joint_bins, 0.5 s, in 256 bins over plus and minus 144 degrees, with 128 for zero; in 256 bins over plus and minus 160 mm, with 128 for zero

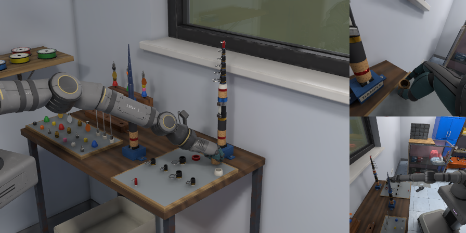R joints 17 92 -44 41 18 11 92, 620 -410 35, 61 -7 -79, -11 -99 0, 13, tips 13 22 104, 12 57 105, 6 37 53. Torso joints 564. Base. Camera -677 -905 748, 83 41 -38, 43 -90 -2

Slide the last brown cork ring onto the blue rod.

126 108 137 147 124 124 116 0 128 128 128 128 128 128 128 128 128 128 128 128 128
